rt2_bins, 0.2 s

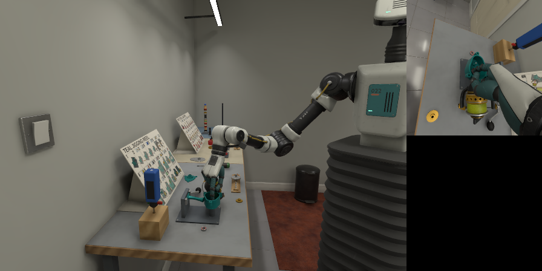R 470 -401 886, -22 -6 -97, 94 26 -23, 0, tips 33 78 95, 29 110 121, 5 40 64, -10 37 59, -22 38 55. Base. Camera 1040 279 1300, -58 -79 -21, -80 60 -2

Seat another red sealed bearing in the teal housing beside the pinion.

0 129 128 128 128 128 128 255 128 128 128 128 127 128 128 128 128 128 128 128 128 128 128 128 128 128
